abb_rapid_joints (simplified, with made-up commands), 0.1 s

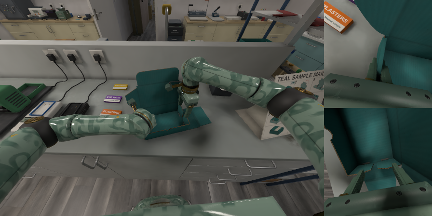R joints 82 33 -75 98 118 -118 2, 495 -142 79, -1 3 -100, 98 18 0, 73. L joints 72 22 -88 119 75 -128 145, 460 65 36, 58 10 -81, 18 -98 0, 8. Torso joints 310. Base. Head -5 49. Camera 153 -7 484, 66 -5 -75, -8 -100 0
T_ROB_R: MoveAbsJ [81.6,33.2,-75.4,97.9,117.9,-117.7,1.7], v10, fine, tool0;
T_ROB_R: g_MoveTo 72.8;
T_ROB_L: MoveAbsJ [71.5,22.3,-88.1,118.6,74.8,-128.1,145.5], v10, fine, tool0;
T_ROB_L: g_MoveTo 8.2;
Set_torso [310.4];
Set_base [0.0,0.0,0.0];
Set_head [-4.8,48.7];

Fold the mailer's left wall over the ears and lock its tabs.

T_ROB_R: MoveAbsJ [80.6,32.8,-75.7,96.8,117.5,-117.6,0.9], v60, fine, tool0;
T_ROB_R: g_MoveTo 73.6;
T_ROB_L: MoveAbsJ [71.4,22.6,-87.8,118.4,74.7,-127.3,144.9], v20, fine, tool0;
T_ROB_L: g_MoveTo 0.3;
Set_base [0.0,0.1,0.0];
Set_head [-4.6,48.7];
